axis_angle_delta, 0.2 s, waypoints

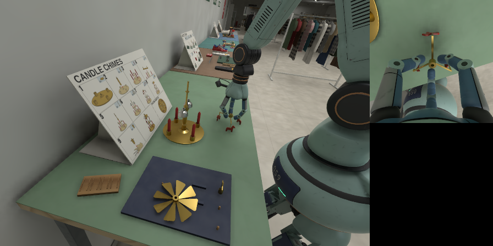R 202 -263 56, 0 0 -100, -94 -33 0, 30, tips 0 -23 146, 20 12 146, -20 11 146. Base. Camera 440 390 423, -5 -84 -55, -100 1 8

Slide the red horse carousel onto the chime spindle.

position: 0.0 0.0 0.0; rotation: -0.66 -0.74 0.08 0.1; gripper: 2.8; thumb: 0.0 0.2 0.0; index: -0.2 -0.1 0.0; middle: 0.2 -0.1 0.0
base: 0.0 0.0 0.0
